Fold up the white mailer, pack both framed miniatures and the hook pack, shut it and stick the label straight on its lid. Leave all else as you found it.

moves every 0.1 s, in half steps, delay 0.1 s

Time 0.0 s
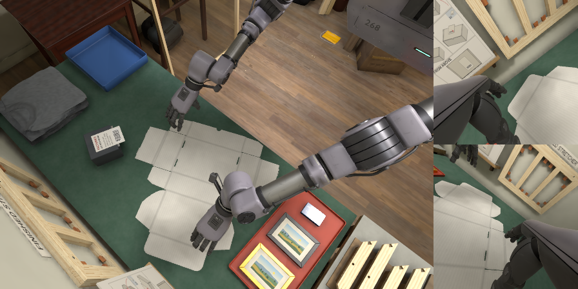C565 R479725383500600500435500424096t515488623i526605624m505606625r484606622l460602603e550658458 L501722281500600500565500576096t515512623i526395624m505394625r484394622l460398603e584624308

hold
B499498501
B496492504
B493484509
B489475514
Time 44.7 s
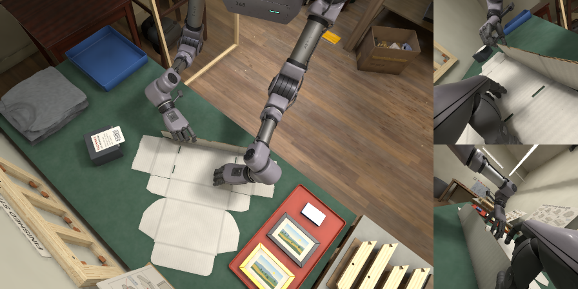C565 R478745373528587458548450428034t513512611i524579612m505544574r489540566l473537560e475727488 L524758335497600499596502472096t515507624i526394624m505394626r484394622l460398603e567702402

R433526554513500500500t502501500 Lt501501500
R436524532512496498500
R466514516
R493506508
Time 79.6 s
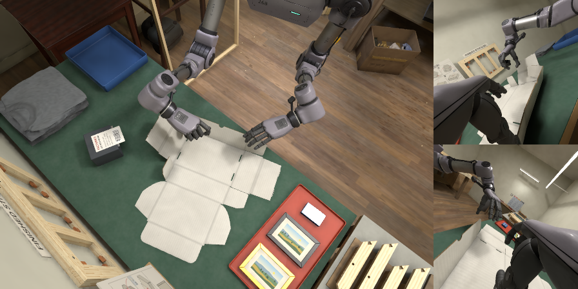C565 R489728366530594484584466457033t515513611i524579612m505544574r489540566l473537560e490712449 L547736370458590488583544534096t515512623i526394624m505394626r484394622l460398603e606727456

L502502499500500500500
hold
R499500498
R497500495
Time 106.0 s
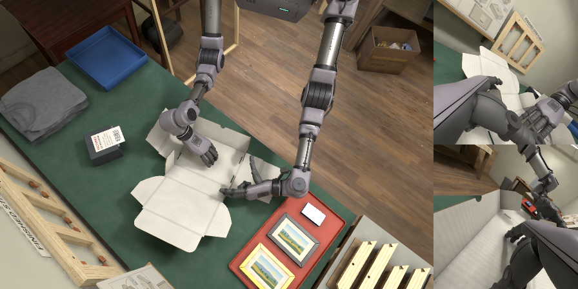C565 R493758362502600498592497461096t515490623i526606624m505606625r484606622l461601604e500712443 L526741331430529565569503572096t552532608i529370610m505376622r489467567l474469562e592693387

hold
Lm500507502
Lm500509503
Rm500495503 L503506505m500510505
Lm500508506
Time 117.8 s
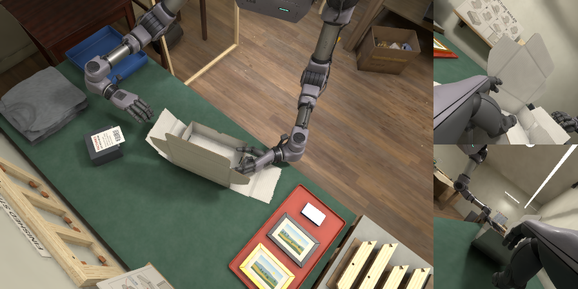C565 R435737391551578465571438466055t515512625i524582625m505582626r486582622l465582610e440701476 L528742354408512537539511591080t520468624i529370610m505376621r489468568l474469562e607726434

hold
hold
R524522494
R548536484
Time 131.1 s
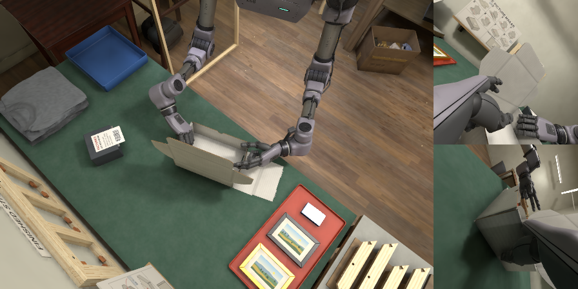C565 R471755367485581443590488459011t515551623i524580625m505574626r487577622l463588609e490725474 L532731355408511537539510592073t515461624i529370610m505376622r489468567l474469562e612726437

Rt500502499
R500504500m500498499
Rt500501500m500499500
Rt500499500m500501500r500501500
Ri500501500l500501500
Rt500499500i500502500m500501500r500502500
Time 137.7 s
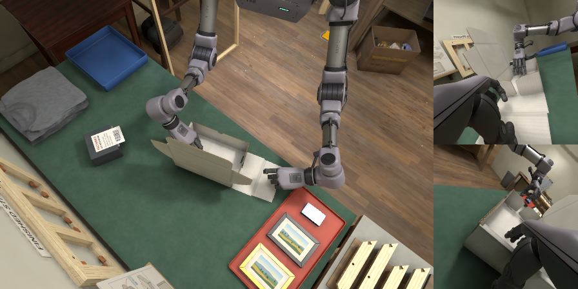C565 R478754368494600493592503461096t515488623i526605624m505606625r484606622l460602603e492715448 L563751335467592518594533507020t516478610i523429612m505456571r489460563l473463557e614710404

R507500496517498498500 L520530482459524479500i501492500m500500503l500500502
R506500499511498499500 L513520491473516487500t500508501
hold
L503502501497500499500
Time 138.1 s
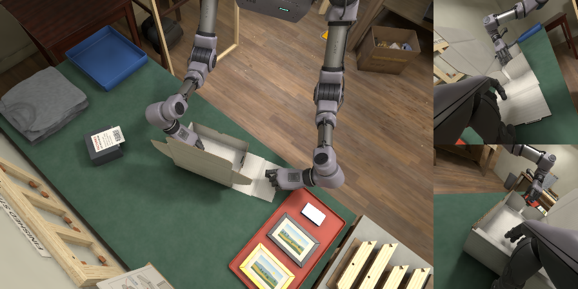C565 R479754368495600502593505463096t515488623i526605624m505606625r484606622l460602603e492712444 L567755331477597502597523490032t515486611i524421612m505456574r489460566l473463559e611711404

R499500498500500500500 L500500500499500498500
hold
hold
hold
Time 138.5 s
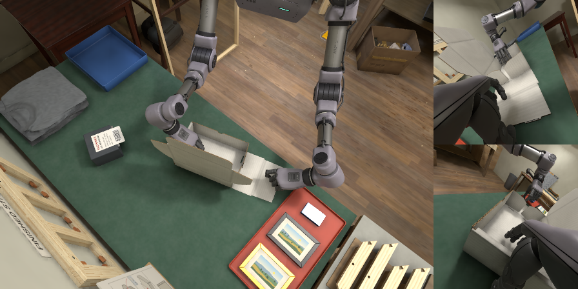C565 R479754367495600502593505463096t515488623i526605624m505606625r484606622l460602603e492712443 L567755331478597502597522490032t515486611i524421612m505456574r489460566l473463559e611711404

hold
L498500501
R499498498 L496500502
hold
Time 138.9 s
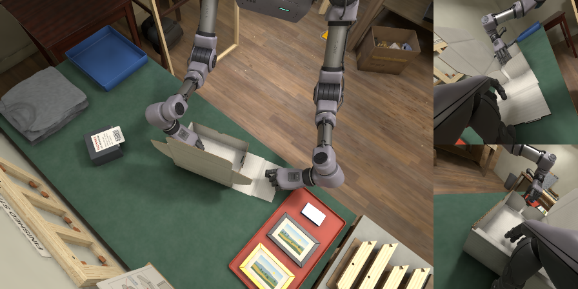C565 R479754367495600502593505463096t515488623i526605624m505606625r484606622l460602603e492712443 L566755332478597502597522490032t515486611i524421612m505456574r489460566l473463559e611711404

hold
hold
R500514500 L500508500
R500526500 L500518500
R501534502 L501522502
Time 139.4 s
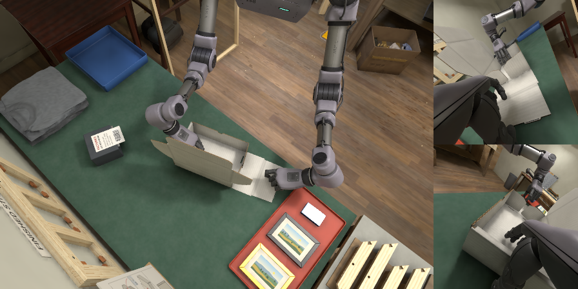C565 R479757367495600502593505463096t515488623i526605624m505606625r484606622l460602603e492712444 L566757332478597502597522490032t515486611i524421612m505456574r489460566l473463559e611711404

R503530501 L501520502
R502530504 L502514499
L502510499
L496504502
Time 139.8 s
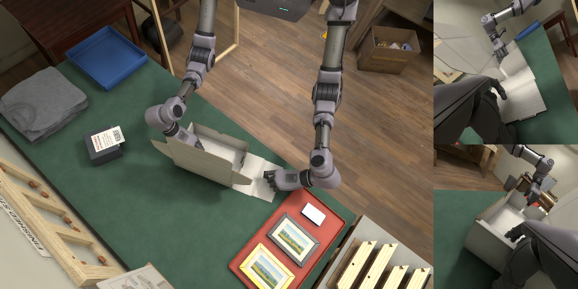C565 R479758367498600500593502464096t515488623i526606624m505606623r484606622l460602603e491712444 L566760332477597502597523490032t515486611i524421612m505456574r489460566l473463559e610711404

Rt500499500m500501503 L489502508
L483502511
Rm500501504 L485500510502500504500
R504524503 L494496506504500516500
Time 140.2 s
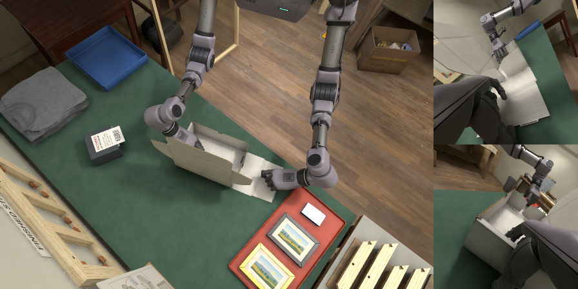C565 R479758367499600499593501464096t515487623i526606624m505606624r484606622l460602603e491712444 L563760333478597502597522490033t515487611i524421612m505456574r489460566l473463559e609712405

Rt501501500 L500492504504500529500
Rm500502503 L504488503505500538500
Rt500502501m500503503 L505482502504500541500t501498500
L503474501505500538500t501497500
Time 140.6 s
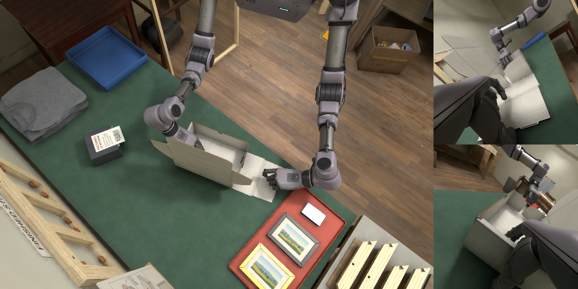C565 R479758367500600499594500465096t515486622i526606624m505606625r484606622l460602603e490712444 L563758333460591504591541490035t514489611i524421612m505456574r489460566l473463559e613711404

Rt500502501m500503502 L503466501504498534500
L497458504504500525500t502496499
Rm500504501 L492452506502500517500
L482440509501500511500
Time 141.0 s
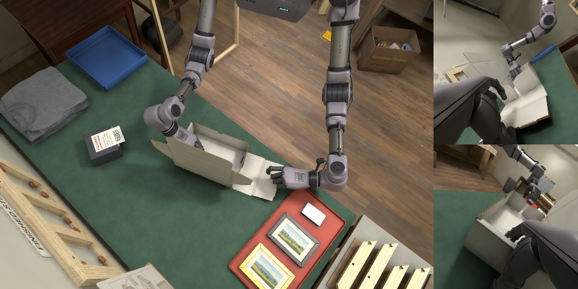C565 R479757367500600499594500465096t515489623i526606624m505605626r484606622l460602603e490712444 L563749333441581506580559492034t515487611i524421612m505456574r489460566l473463559e620709403

Rm500504501 L475434513502500508500t501497499
L464430517502500508500
Rm500504501 L455434522501502511500
Rt500499500 L443444528501512511500
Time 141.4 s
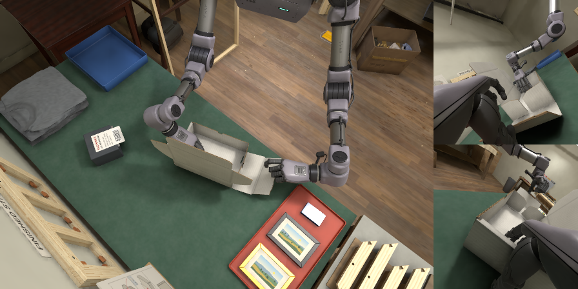C565 R479758367499600499594500465096t515489623i526606624m505606625r484606622l460602603e490712444 L556735336437578506577563492032t515486610i524421612m505456574r489460566l473463559e621711406

Rm500504501 L435458535502522508500
L430466535502522508500t501499501
Rm500504501 L428468534502516508500
Rt499500500 L429474533503510510500
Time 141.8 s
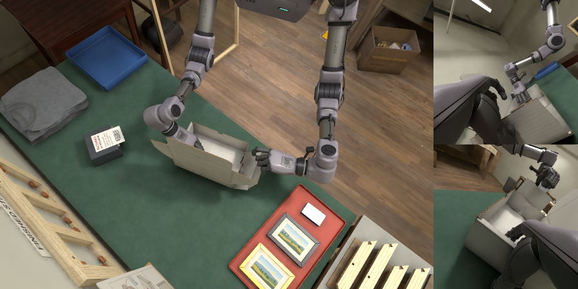C565 R479758367499600499594500465096t515488623i526606624m505607625r484606622l460602603e490712444 L541727343435574516572567482032t516486611i524421612m505456574r489460566l473463559e610712405

L425480533503508510500
L427488532504504512500t500500501
L436492529504502512500
L490494507501500497500
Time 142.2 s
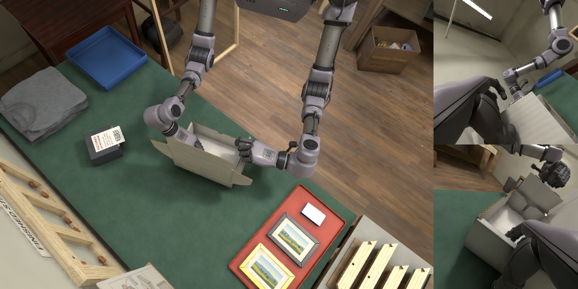C565 R479758367499600499593500465096t515488623i526606624m505607625r484606622l460602603e490712444 L526724350430568520566573481032t516486611i524421612m505456574r489460566l473463559e600714409

L545494483495498482500
Rt501500500 L583498465492496477500t500501500
L592502460493496479500
Rm500503502 L592508460495494482500t499500499
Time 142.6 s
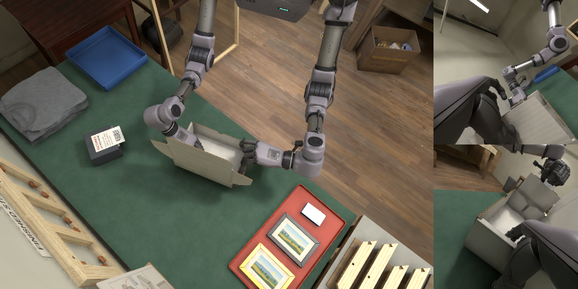C565 R479758367499600499593500464096t515488623i526606624m505606625r484606622l460602603e490712444 L538724344439578516575563480033t516487612i524421612m505456574r489460566l473463559e607712405

L593514462497494486500
L595524465499498489500
L591526472500504496500
L594530472501510502500
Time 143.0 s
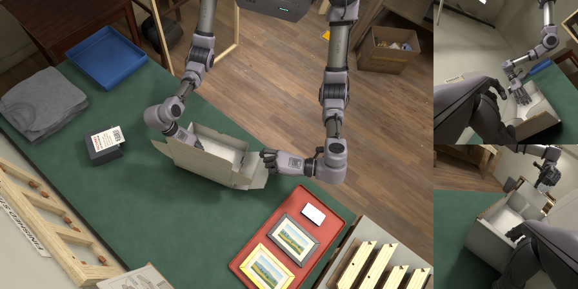C565 R479758367499600499593500464096t515488623i526606624m505606625r484606622l460602603e490712444 L557728337444582514580557480032t515486611i524421612m505456574r489460566l473463559e618708401

L595530474501512506500
L595530474501512506500
L590530477503512505500
L560518484502508504500
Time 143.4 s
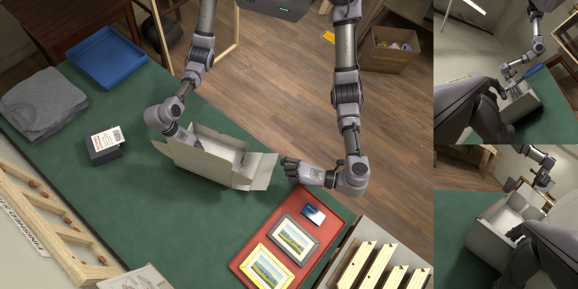C565 R479758367499600499593500464096t515488623i526606624m505606625r484606622l460602603e490712444 L576734333442579520575562475032t515486611i524421612m505456574r489460566l473463559e623698392

L524506494500504500500
Rm500503501
Rm500499502
Rm500495502
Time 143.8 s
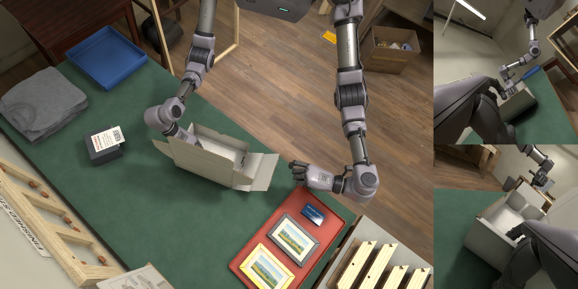C565 R479758366499600499593500464096t515488623i526606624m505615624r484606622l460602603e490712444 L579735332442579521574562473032t515486611i524421612m505456574r489460566l473463559e623696390

Rm500491503
Rm500489503 L502502504
Rm500487504 L503502505
Rm500485504
Rm500484504
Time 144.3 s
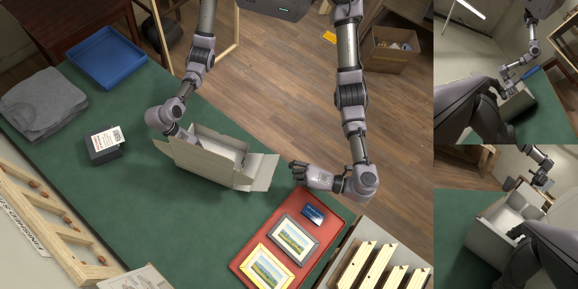C565 R479758366499600499593500463096t515487623i526606624m505616624r484606622l460602603e491712444 L579735332442579521574562473032t515486611i524421612m505456574r489460566l473463559e623696391

Rt500501500m500482504
Rm500480504
Rm500479504 Lt500501501i500499502m500500501
Rm500478504 Lt500505507i500493508m500499512r500501505l500500501
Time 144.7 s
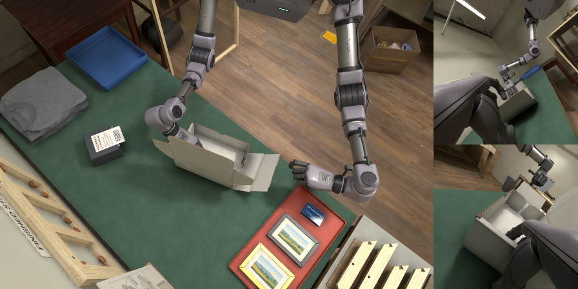C565 R480758366499600499593500463096t515488623i526605625m505614624r484606622l460602603e491712444 L579735332442579521574562473032t515486611i524421612m505456574r489460566l473463559e623696391

Rt499500500m500477504 Lt500513512i501483512m500486534r500499524l501503514
Rm500476504 Lt500521511i502479509m500463546r499473550l499489539
Ri500501500m500475504 Lt500519505i501484503m500443535r496446549l492457546
Rt500502501m500474504 Lm500459515r495438526l487437527
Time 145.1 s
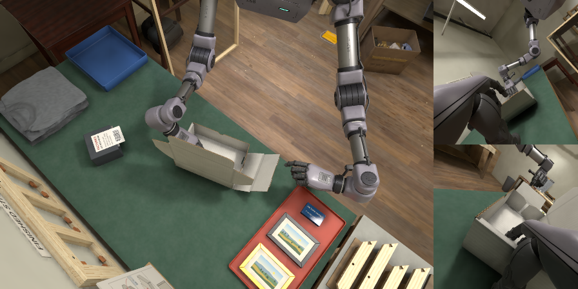C565 R480758366499600499593500463096t515487623i526605625m505613624r484606622l460602603e491712444 L579735332442579521574562473073t515504624i525399625m505432618r489448608l473460590e623696391

Rm500473504 Lt500505499i500497500m500476501l490452505
Rt500503500m500471503 Lm500489500r498482498l495475494
Rm500470503
Rt500503500i500502499m500470503 Lm500496500l499496498
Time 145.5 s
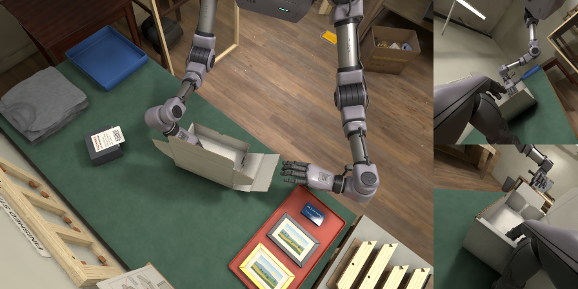C565 R480758366500600498593500463096t515488623i526605625m505612624r484606622l460602603e491712444 L579735332442579521574562473096t515512623i526394624m505397625r484396622l461402605e623696391

Rt500502501m500470503
Rt501503501
Rt501504501i500503499
Ri500503499m500472502
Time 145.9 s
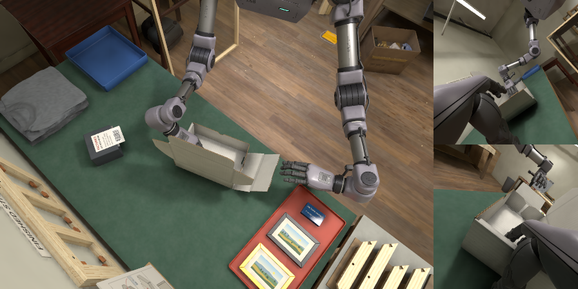C565 R480758366500600498593499464096t515491623i526603625m505607625r484606622l460602603e491712444 L579735332442579521574562473096t515512623i526395624m505393625r484394622l460398603e623696391

Rt500501500i500502499
Rt500499500
hold
hold
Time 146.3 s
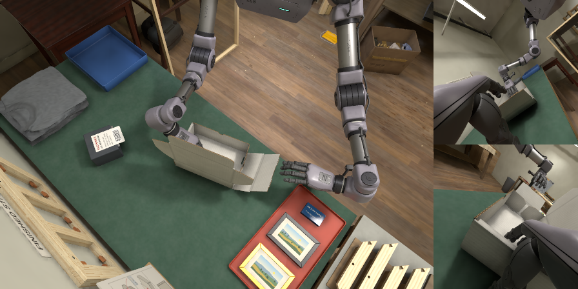C565 R481758365500600498593499464096t516491623i526602626m505606625r484606622l460602603e491712444 L579735332442579521574562473096t515512623i526395624m505393625r484394622l460398603e623696391

Rt500501500m500473502
L500506504t500495501i500504501m500502500r500501500l500501501
L499526503t500491501i499508501m500505500r500505500l501503502
Rm500475502 L497548504t500489501i499510501m500508500r501508500l501506503
L479552511t500489500i499510500m500510500r501510500l502507504
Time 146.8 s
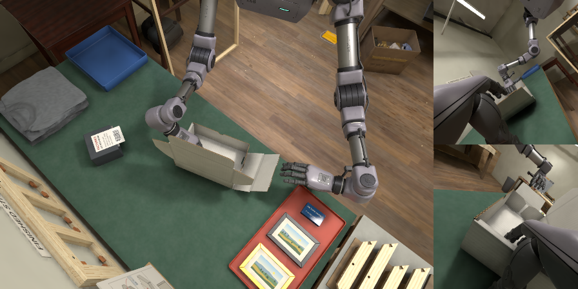C565 R480758365500600498593499464096t516492623i525601626m505605625r484606622l460602603e491712444 L579739332442579521574562473088t515503624i525403626m505399625r484399622l461402605e621694389

L457546521t500489500i499510500m500511500r501510500l502508503
Rm500476502 L443512526t500489500i499510500m500511500r501510500l502508503
L438474528t500494500i500504500m500510500r501510500l502508502
Rt499500500m500477503 L433448531498502496500t500495500i500504500m500505500r500504500l502508501
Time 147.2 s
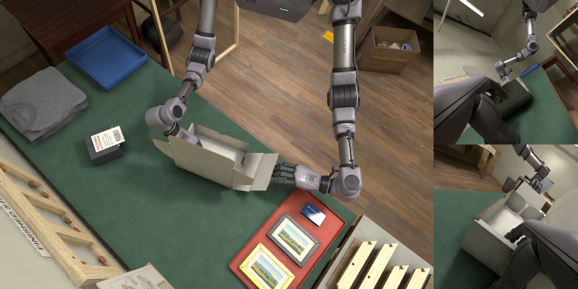C565 R480758365500600498593499464096t516492623i525601626m505605625r484606622l460602603e491712444 L569742336442579521574561473062t515491624i524414626m505413625r486412622l463413609e618701394

L420446536499504494500i500504500m500505500r500505500l501505500
L416454538499504494500t500493500i500503500m500501500r500504500
Rm500478502 L421466535498502496500t501482498i499508499m500504499
L425480533499502498500t502475496i499512499m500506499
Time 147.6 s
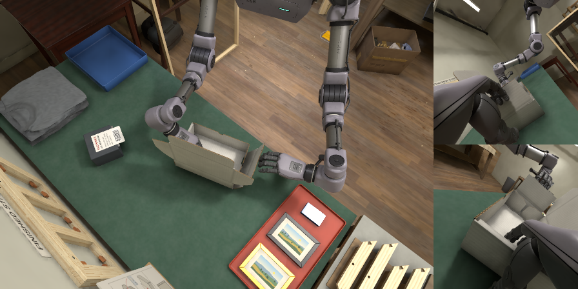C565 R480758365500600498593499464096t515492623i525601626m505605626r484606622l460602603e491712444 L553732342446582521576557470048t515482624i524419625m505418625r486417622l465418609e612708401

L425492533500502500500t500506500i500499500m500501500
Rm500479502 L425502533500502500500m500498501
L429510533498502496500t499517502m500496501
Rm500480502 L441520529497500490500m500497501
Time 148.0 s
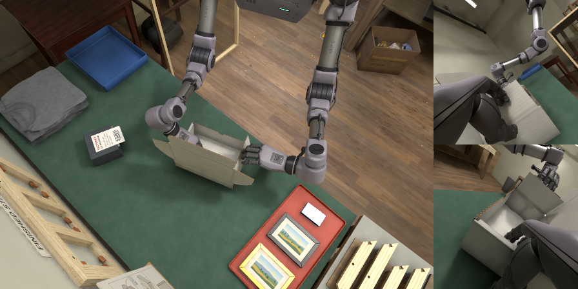C565 R480758365500600498593499464096t515492623i525601626m505605626r484606622l460602603e491712444 L537732348448583521577556469051t515486624i523421625m505419625r486418622l465418609e601711405

Rt501500500 L453530523494500485500i500497500m500499500
L466540518492500481500
Rm500481502 L475546513491500480500i500497500
L487544509490500476500
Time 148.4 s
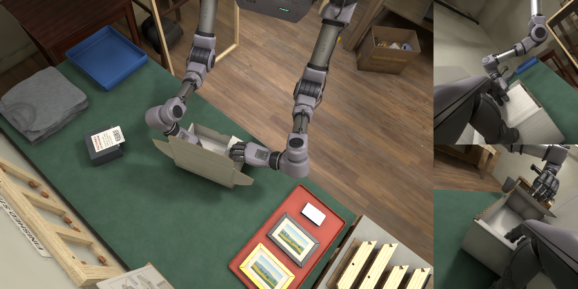C565 R480758365500600498593499464096t516492623i525601626m505605625r484606622l460602603e491712444 L530739351458589517583545467055t515488624i524418625m505419625r486418622l465418609e591713409

L495540507488500473500i500500501
Rm500482503 L500534504489500472500i500501500m500499501
L502532504490500473500
Rt499500500 L504520503492500481500
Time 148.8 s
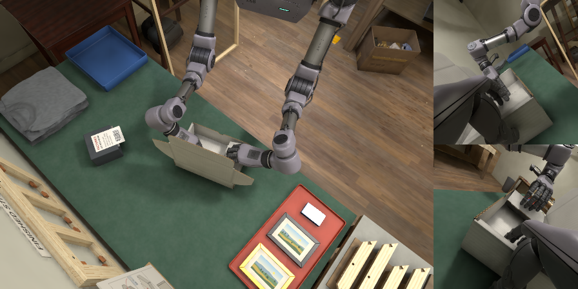C565 R480758366500600498593500464096t516492623i525601626m505605626r484606622l460602603e491712444 L530746351476596510590526464056t515488624i524418625m505417625r486418622l465418609e584712411

hold
Rm500482502
Lm500502500
hold
hold
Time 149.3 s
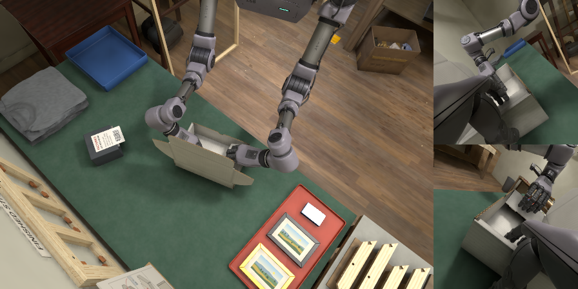C565 R480758366500600498593500464096t515492623i525601626m505606625r484606622l460602603e491712444 L531747351479597508590522464056t515488624i524418625m505416626r486418622l465418609e582712412

Lm500503500
hold
Rm500483503 Li500501500m500504499
hold
Lm500504499
Li500501501
Rt501500500
Lm500504500
Li500501500
hold
